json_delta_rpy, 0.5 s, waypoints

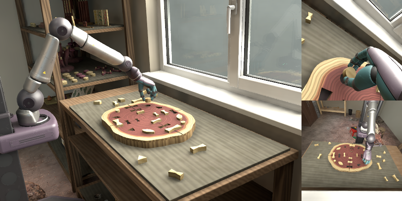R 637 -58 87, 1 0 -100, 99 -12 1, 25, tips 17 28 125, 21 68 126, 3 67 126, -10 40 66, -22 39 60. Base. Camera -97 -1412 582, 46 83 -31, 86 -50 -6

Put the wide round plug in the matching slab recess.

{"arm": {"position": {"x": -7.9, "y": -5.3, "z": -12.4}, "rotation": {"roll": 0.0, "pitch": 0.2, "yaw": -0.2}, "grip": 0.10, "thumb": {"thumb_x": -0.3, "thumb_y": 17.5, "thumb_z": -4.9}, "index": {"index_x": -0.3, "index_y": -6.6, "index_z": -1.6}, "middle": {"middle_x": 0.8, "middle_y": -9.9, "middle_z": -3.7}, "ring": {"ring_x": 0.0, "ring_y": 0.0, "ring_z": 0.1}, "little": {"little_x": 0.6, "little_y": -0.2, "little_z": -0.4}}, "base": {"forward": 0.0, "left": -0.1, "turn_left": 0.0}}
